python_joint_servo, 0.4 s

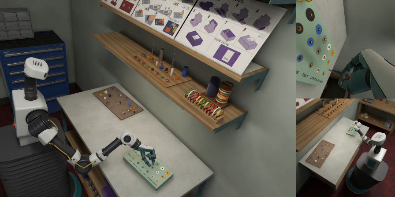R joints 41 31 91 -8 -78 -25, 575 -559 127, 0 -77 -63, 100 -1 1, 3, tips 15 34 124, 16 60 126, 6 43 70, -10 41 62, -21 40 56. Torso joints 238. Base. Camera 3 -1207 1189, 49 67 -57, 85 -51 13
arm.servo_j([0.711, 0.550, 1.589, -0.143, -1.356, -0.445])
arm.gripper.move(0.003)
arm.move_thumb(0.015, 0.034, 0.124)
arm.move_index(0.016, 0.060, 0.126)
arm.move_middle(0.006, 0.043, 0.070)
arm.move_ring(-0.010, 0.041, 0.062)
arm.move_little(-0.021, 0.040, 0.056)
torso.move(0.238)
base.move(0.000, 0.000, 0.000)

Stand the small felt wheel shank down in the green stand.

arm.servo_j([0.605, 0.550, 1.578, -0.168, -1.239, -0.347])
arm.gripper.move(0.000)
arm.move_thumb(0.015, 0.038, 0.123)
arm.move_index(0.016, 0.055, 0.124)
arm.move_ring(-0.010, 0.041, 0.061)
